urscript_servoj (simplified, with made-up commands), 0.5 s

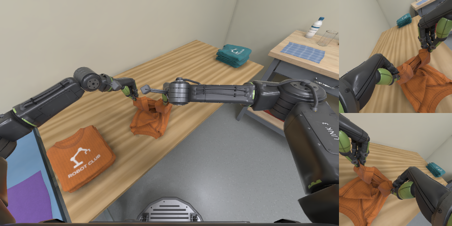R joints 84 21 -94 103 36 -73 95, 536 23 153, 16 19 -97, 99 -1 16, 0, tips 14 38 125, 19 54 126, 4 52 126, -13 47 122, -27 49 109. L joints 63 50 -63 97 72 -50 18, 564 163 151, 4 -26 -97, -88 45 -15, 0, tips 14 -41 125, 19 -51 126, 3 -50 126, -13 -47 122, -27 -49 110. Torso joints 426. Base. Head 0 50. Camera 101 1 590, 64 0 -77, 0 -100 0
right: servoj([1.4632, 0.3725, -1.6419, 1.8037, 0.6258, -1.2672, 1.6648])
right: rq_move(255)
right: set_thumb([0.014, 0.038, 0.125])
right: set_index([0.019, 0.054, 0.126])
right: set_middle([0.004, 0.052, 0.126])
right: set_ring([-0.013, 0.047, 0.122])
right: set_little([-0.027, 0.049, 0.109])
left: servoj([1.0927, 0.8716, -1.1001, 1.6854, 1.2648, -0.8675, 0.3056])
left: rq_move(255)
left: set_thumb([0.014, -0.041, 0.125])
left: set_index([0.019, -0.051, 0.126])
left: set_middle([0.003, -0.050, 0.126])
left: set_ring([-0.013, -0.047, 0.122])
left: set_little([-0.027, -0.049, 0.110])
set_torso([0.426])
set_base([0.000, 0.000, 0.0000])
set_head([0.0003, 0.8734])

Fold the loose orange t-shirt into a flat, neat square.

right: servoj([1.3705, 0.3340, -1.7082, 1.8813, 0.3818, -1.3709, 1.8234])
right: set_thumb([0.018, 0.062, 0.115])
right: set_index([0.019, 0.038, 0.120])
right: set_middle([0.004, 0.046, 0.122])
right: set_ring([-0.013, 0.048, 0.121])
right: set_little([-0.028, 0.049, 0.109])
left: servoj([0.9346, 0.9730, -1.0888, 1.8262, 1.0648, -0.6880, 0.4464])
left: set_thumb([0.018, -0.063, 0.115])
left: set_index([0.020, -0.038, 0.120])
left: set_middle([0.005, -0.044, 0.122])
left: set_little([-0.028, -0.050, 0.109])
set_base([0.000, 0.000, 0.0001])
set_head([0.0017, 0.8733])
